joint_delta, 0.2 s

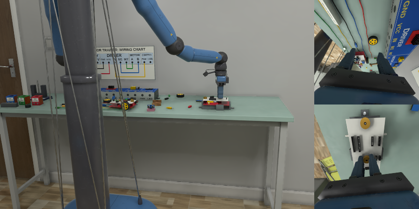R joints 49 29 51 0 -81 32, 416 -608 875, 0 0 -100, 99 15 0, 18. L joints 15 10 90 26 -111 -119, 468 224 954, -8 -45 -89, 93 -35 9, 65. Torso joints 819. Base. Camera -1344 -644 1270, 94 23 -24, 23 -97 -3

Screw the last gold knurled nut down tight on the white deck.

R501503492500505774494 L499500500500500501500 B500500500
